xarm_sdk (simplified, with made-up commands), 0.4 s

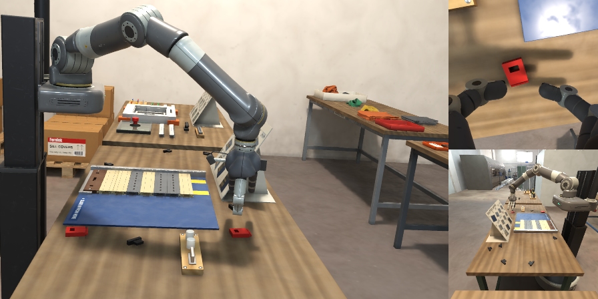R 557 -482 72, 1 5 -100, 31 95 5, 42, tips 0 -34 158, 30 125 157, 0 32 160, -30 125 157. Base. Camera 202 -1706 541, 23 95 -23, 97 -22 9
arm.set_servo_cartesian([556.8, -481.8, 71.8, 176.9, -0.1, 162.1])
arm.set_gripper_position(237)
arm.move_thumb(0.0, -34.1, 158.1)
arm.move_index(30.3, 124.9, 156.6)
arm.move_middle(0.0, 31.7, 160.4)
arm.move_ring(-30.3, 124.8, 156.5)
base.move(0.0, 0.0, 0.0)

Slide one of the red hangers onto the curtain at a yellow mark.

arm.set_servo_cartesian([563.7, -493.4, 49.4, 177.3, 0.0, 180.9])
arm.move_thumb(0.0, -34.2, 158.4)
arm.move_index(30.3, 125.7, 156.9)
arm.move_middle(0.0, 31.9, 160.6)
base.move(0.1, 0.0, 0.0)
